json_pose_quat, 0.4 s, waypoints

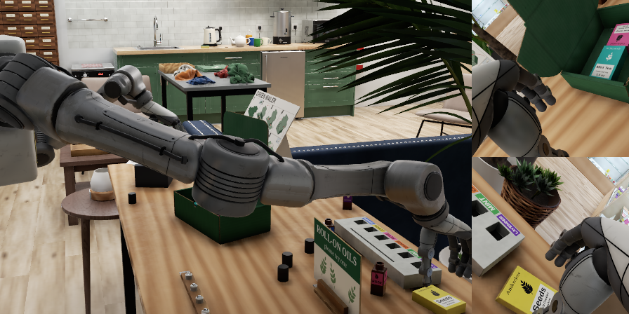R 740 -608 69, 0 0 -100, 100 -6 0, 69, tips 12 9 134, 25 94 135, 7 94 135, -11 94 131. L 576 242 164, 0 0 -100, -82 57 0, 63, tips 12 -11 134, 25 -90 135, 7 -90 136, -11 -91 132. Base. Camera -139 -1224 571, 53 81 -26, 83 -55 -1
{"right": {"position": [0.740, -0.608, 0.069], "rotation": [0.001, 0.729, 0.685, 0.000], "gripper": 0.069, "thumb": [0.012, 0.009, 0.134], "index": [0.025, 0.094, 0.135], "middle": [0.007, 0.094, 0.135], "ring": [-0.011, 0.094, 0.131]}, "left": {"position": [0.576, 0.242, 0.164], "rotation": [0.000, -0.462, 0.887, 0.002], "gripper": 0.063, "thumb": [0.012, -0.011, 0.134], "index": [0.025, -0.090, 0.135], "middle": [0.007, -0.090, 0.136], "ring": [-0.011, -0.091, 0.132]}, "base": [0.000, 0.000, 0.000]}

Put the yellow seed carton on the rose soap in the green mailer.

{"right": {"position": [0.739, -0.604, 0.021], "rotation": [0.000, 0.731, 0.683, -0.001], "gripper": 0.071, "thumb": [0.011, 0.007, 0.134], "index": [0.025, 0.095, 0.135], "middle": [0.007, 0.095, 0.135], "ring": [-0.011, 0.095, 0.131]}, "left": {"index": [0.025, -0.091, 0.135]}}
